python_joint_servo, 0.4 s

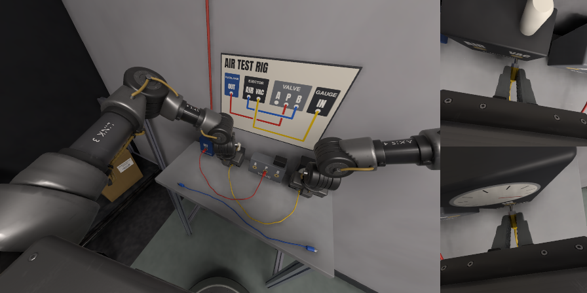R joints 104 21 -125 114 -62 -23 11, 548 -205 54, 40 -8 -91, -21 -98 0, 12. L joints 103 12 -125 97 -48 -16 -20, 612 99 54, 42 -10 -90, -22 -98 0, 12. Torso joints 739. Base. Camera 131 23 592, 72 21 -67, 28 -96 0
right.servo_j([1.820, 0.374, -2.190, 1.983, -1.079, -0.399, 0.196])
right.gripper.move(0.012)
left.servo_j([1.790, 0.218, -2.178, 1.697, -0.841, -0.280, -0.346])
left.gripper.move(0.012)
torso.move(0.739)
base.move(0.000, 0.000, 0.000)

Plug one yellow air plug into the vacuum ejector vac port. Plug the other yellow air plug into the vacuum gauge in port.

right.servo_j([1.810, 0.384, -2.186, 1.914, -1.055, -0.374, 0.121])
right.gripper.move(0.000)
left.servo_j([1.777, 0.196, -2.176, 1.617, -0.833, -0.243, -0.384])
left.gripper.move(0.000)
